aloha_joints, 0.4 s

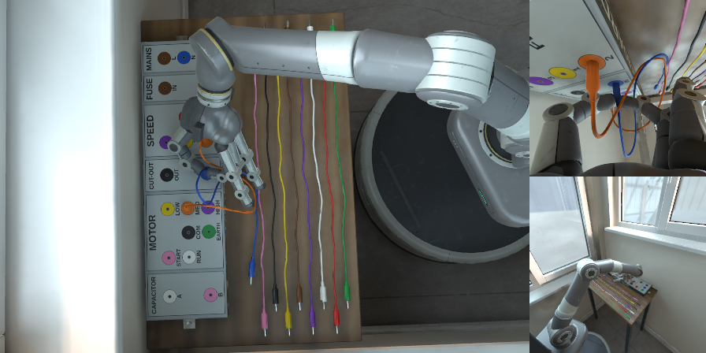R joints 28 31 -10 88 29 85 145, 666 -188 65, 43 56 -71, -69 71 14, 5, tips 0 -16 157, 30 104 173, 0 12 159, -30 104 173. Torso joints 507. Base. Camera 614 12 1373, -4 -11 -99, -90 43 -1
[0.482, 0.546, -0.181, 1.531, 0.515, 1.482, 2.533, 0.04, 0.000, -0.016, 0.157, 0.030, 0.104, 0.173, 0.000, 0.012, 0.159, -0.030, 0.104, 0.173, 0.507, 0.000, 0.000, 0.000]

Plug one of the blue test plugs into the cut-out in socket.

[0.480, 0.541, -0.182, 1.532, 0.504, 1.495, 2.540, 0.00, 0.000, -0.005, 0.151, 0.030, 0.105, 0.172, 0.000, -0.005, 0.149, -0.030, 0.105, 0.172, 0.506, 0.000, 0.000, 0.000]
